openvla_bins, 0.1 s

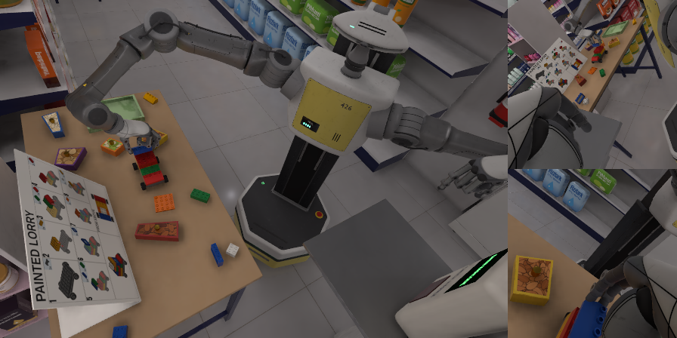R -396 -78 961, -17 61 78, 85 -32 43, 57, tips 13 14 134, 26 88 135, 7 88 135, -11 47 60. L 534 51 703, -16 62 77, 98 16 7, 55, tips 11 -2 134, 16 -100 136, 7 -47 80, -11 -44 71. Base. Camera 867, 16 -61 -77

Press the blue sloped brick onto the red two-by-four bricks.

128 128 128 128 128 128 105 128 128 128 128 128 128 128 128 128 128 128 128 128 128 128 128 128 128 135 128 128 128 128 128 128 128 128 128 128 128 128 128 128 128
